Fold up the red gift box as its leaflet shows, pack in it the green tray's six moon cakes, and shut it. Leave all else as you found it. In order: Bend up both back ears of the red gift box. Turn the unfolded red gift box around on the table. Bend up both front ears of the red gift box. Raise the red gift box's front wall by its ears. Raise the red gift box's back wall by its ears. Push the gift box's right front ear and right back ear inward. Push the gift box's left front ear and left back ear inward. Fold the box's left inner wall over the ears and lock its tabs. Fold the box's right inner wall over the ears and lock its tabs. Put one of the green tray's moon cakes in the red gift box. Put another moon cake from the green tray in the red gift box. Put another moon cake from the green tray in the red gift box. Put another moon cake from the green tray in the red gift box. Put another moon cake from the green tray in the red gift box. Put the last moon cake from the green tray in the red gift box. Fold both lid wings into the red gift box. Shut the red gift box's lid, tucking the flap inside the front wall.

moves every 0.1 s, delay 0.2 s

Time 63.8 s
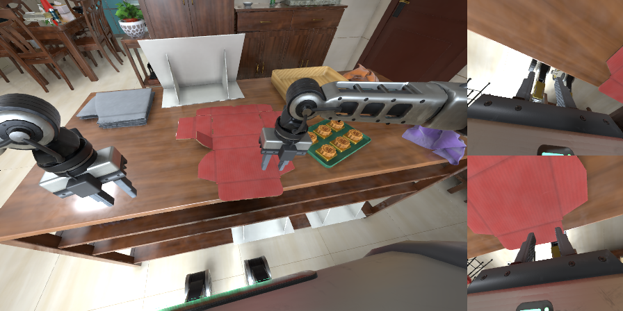C551 R529596315491600499599509509040e603534299 L436589291509599495593494537040e374531246 E488550

L516521511505510500500
L505508504502505500500
L501502501
hold
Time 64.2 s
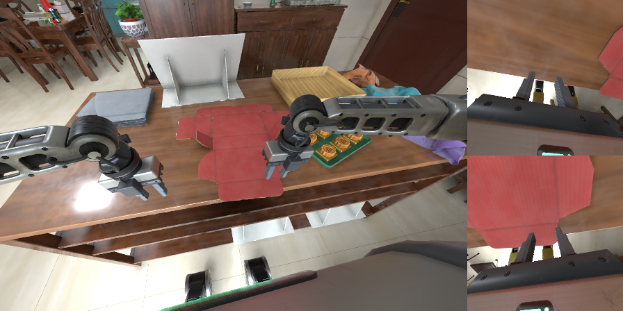C551 R531601313491600499598509518040e605536296 L446600298508600501598492518040e381537259 E488550

hold
R503486517 L484494491500499500500
R506472534 L468487483499497499500
R508469541 L462484479499497499500
R510474543499500500500 L463485479498498500500
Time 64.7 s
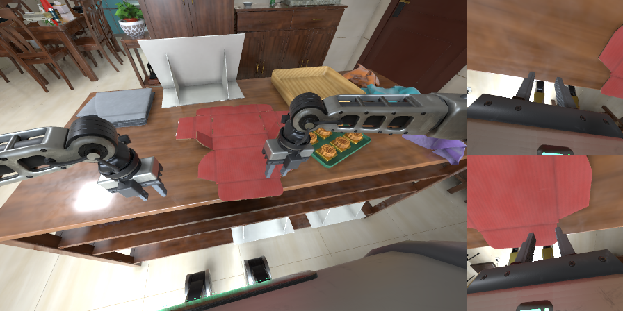C551 R531598316491600499598509518040e605536297 L444600296508600501598492518040e379537257 E488550

R511483546495501504500 L464485480498498500500
R512492547492501509503 L463485480498497500500
R513499546490501511500 L463486480498497500500
R513503546490501511504 L464486480498497500500
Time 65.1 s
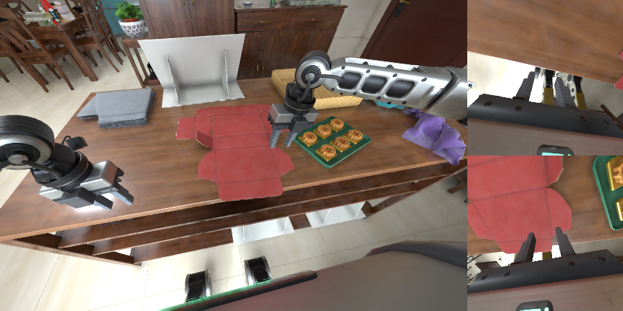C551 R536587335488599495598512517040e603532299 L427593288509600500597491522040e371532237 E488550

R512505543491501510500e478504515 L467486481498498500500
R511505539492501509500 L469487483498498500500
R508504527494501506500 L478492488
R504503513497501503500 L490497494499499500500
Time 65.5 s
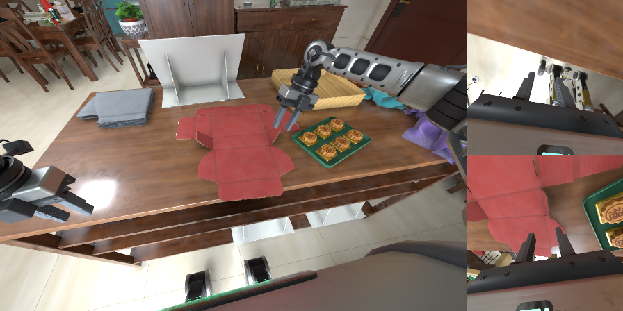C551 R541588355472594480594531513042e596534305 L412587279510600498596491526040e370529218 E488550

R501501505 L497499499
hold
R500501500
hold
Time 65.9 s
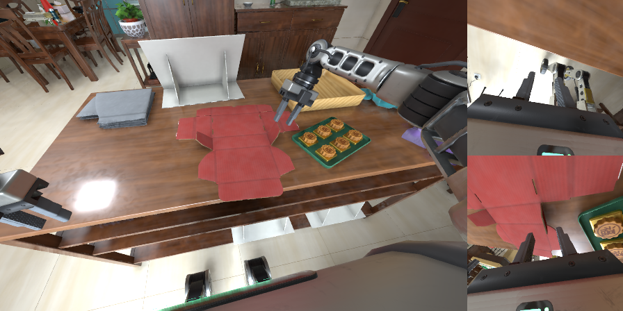C551 R543589362465590475592538509044e588536309 L406584276510599497596491528040e370528212 E488550

hold
hold
R495514498495498500490
R491527495490496501478
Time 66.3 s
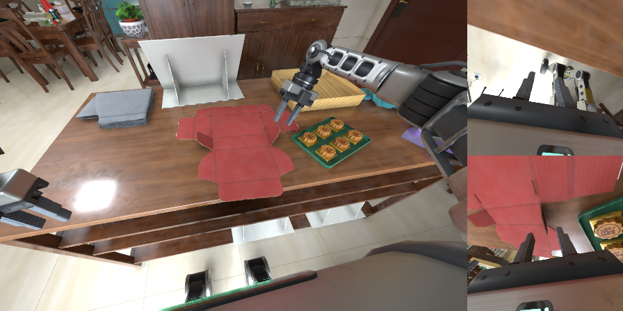C551 R543589362466591475592537510044e589536309 L406584276510599497596492528040e370528212 E488550

R491526496492497501500
R494516499498499500465
R497508499
R498504500500500500492
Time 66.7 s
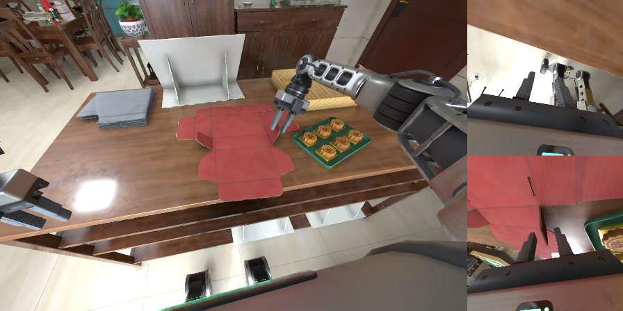C551 R540598361466587465592539509021e581540312 L406585276510599497596492528040e371528212 E488550

L500500500
hold
hold
R483500498501501490500
R466498496502501479500
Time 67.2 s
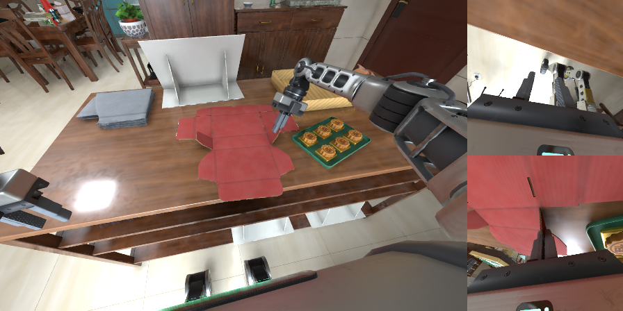C551 R540599361466587465591539510002e580541312 L406584276510599497596492528040e370528212 E488550

R457498494502502475500
R459499492502503478500
R462500487501504485500
R463500482500506492500
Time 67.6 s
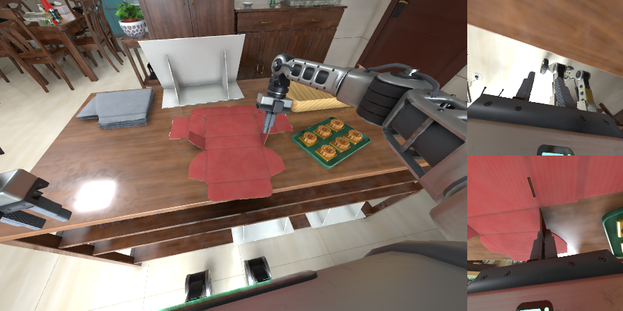C551 R528598360488594468599515508002e571538316 L406585276510599497596492528040e371528212 E488550

R465500477500509497500
R468500473500511500500
R471500470500514501500
R473500468499516501500e507499500
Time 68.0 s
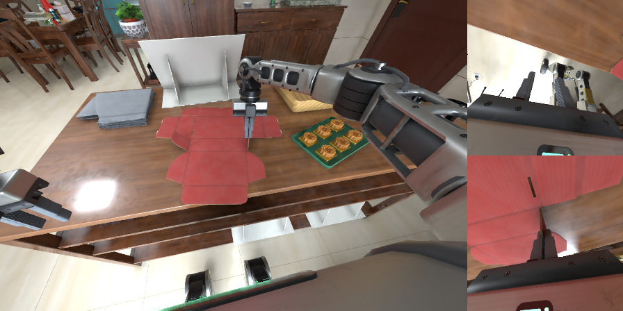C551 R511598352500595470600499498002e561537317 L406584276510599497596492528040e371528212 E488550

R474500466499518501500
R476500466500521500500
R478500467499523500500
R480500470499524500500
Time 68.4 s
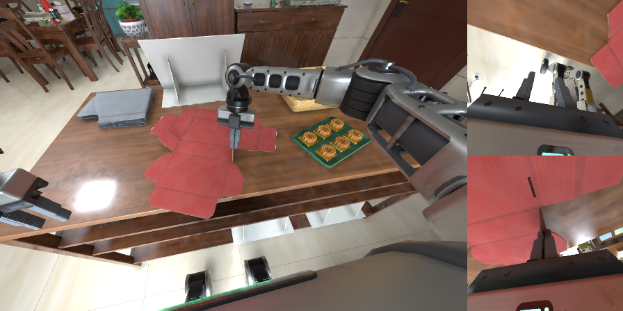C551 R499598338492595471597500475002e564536317 L406584276510599497596492528040e371528212 E488550

R481500474500524500500
R482500477500524500500
R482500481499525501500
R483500486499525501500
